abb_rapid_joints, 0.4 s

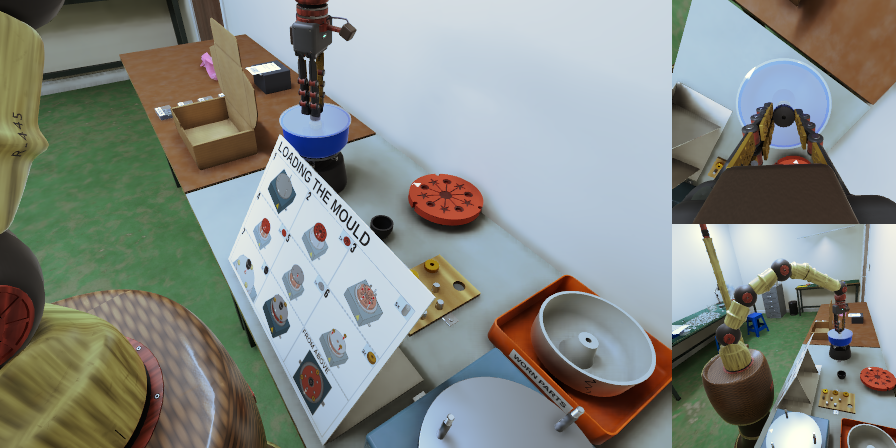R joints -31 39 18 64 0 59 -84, 661 375 224, 0 0 -100, 91 41 0, 34. Torso joints 246. Base. Camera 141 -269 613, 49 54 -69, 74 -67 1
MoveAbsJ [-30.6,38.7,17.9,64.0,0.2,59.1,-83.6], vmax, fine, tool0;
g_MoveTo 33.6;
Set_torso [246.2];
Set_base [0.0,0.0,0.0];

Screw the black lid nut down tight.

MoveAbsJ [-30.7,38.8,18.0,63.7,0.0,59.2,-30.3], vmax, fine, tool0;
g_MoveTo 0.0;
Set_base [0.1,0.0,0.0];
